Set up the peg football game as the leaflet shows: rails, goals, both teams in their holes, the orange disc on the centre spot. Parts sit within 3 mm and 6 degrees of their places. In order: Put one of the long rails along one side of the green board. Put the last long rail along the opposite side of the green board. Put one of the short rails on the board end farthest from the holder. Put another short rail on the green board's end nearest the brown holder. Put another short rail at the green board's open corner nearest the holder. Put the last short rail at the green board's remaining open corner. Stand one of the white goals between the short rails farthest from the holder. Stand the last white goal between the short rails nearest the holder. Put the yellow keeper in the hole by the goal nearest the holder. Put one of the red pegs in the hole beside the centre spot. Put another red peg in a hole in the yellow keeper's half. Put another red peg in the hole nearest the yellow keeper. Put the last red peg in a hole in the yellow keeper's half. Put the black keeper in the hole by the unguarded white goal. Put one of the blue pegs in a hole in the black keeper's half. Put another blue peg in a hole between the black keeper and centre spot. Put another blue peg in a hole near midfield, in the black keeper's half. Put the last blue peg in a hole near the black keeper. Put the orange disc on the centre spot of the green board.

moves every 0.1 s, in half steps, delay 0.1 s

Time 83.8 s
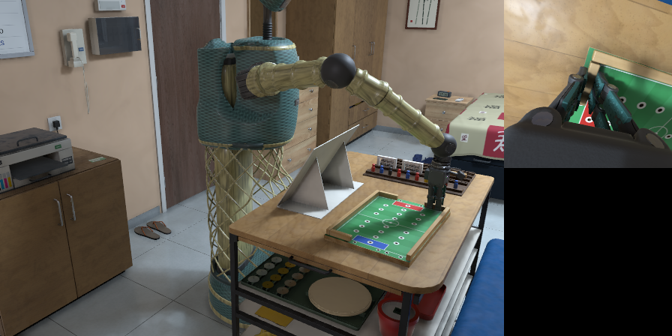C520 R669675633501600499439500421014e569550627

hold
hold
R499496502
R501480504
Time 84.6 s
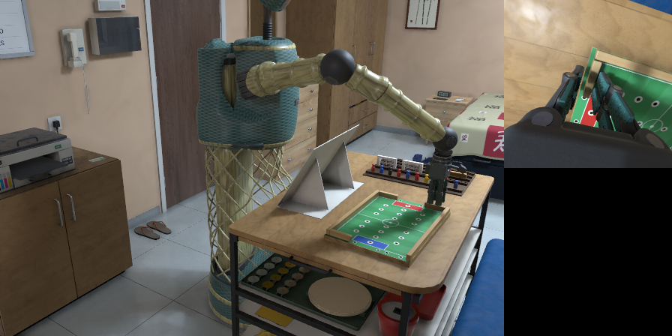C520 R672667637501600499439500421026e571545630

R557476585
R559484588
R559488588
R557492585
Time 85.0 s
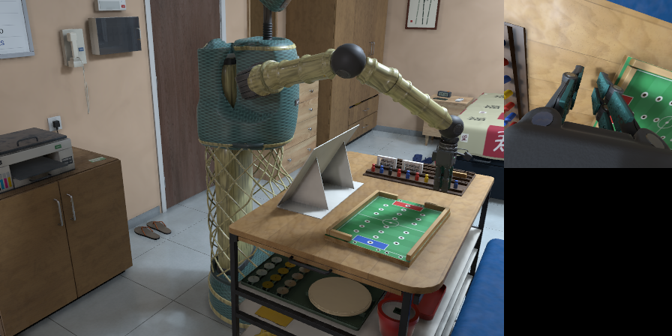C520 R684662655500600499440499420026e583544640

R559494586501498498500
R560494589
R560496589
R560498589
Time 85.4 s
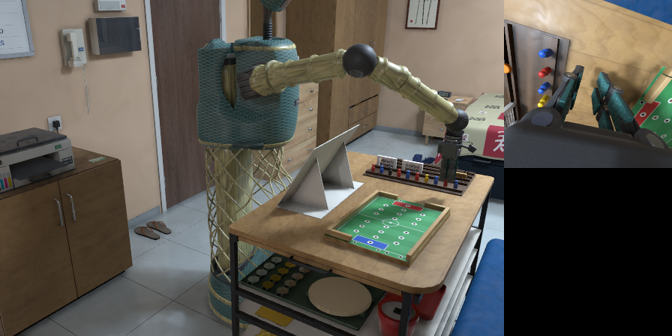C520 R697661674500600499441500420026e596546652

R559500586500498500500
R560498589
R559502588
R557504585e551520574
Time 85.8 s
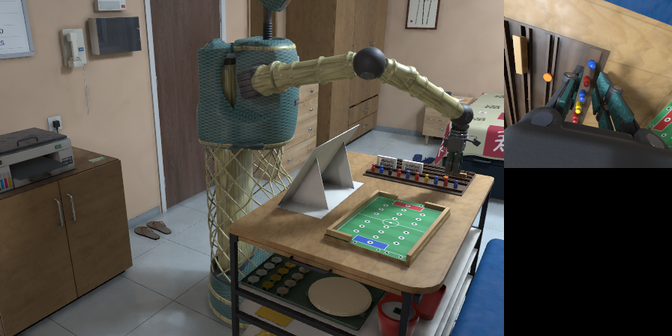C520 R710661693500600500441500419026e607551666

R556506583
R552508577
R547510567501498498500
R537514553
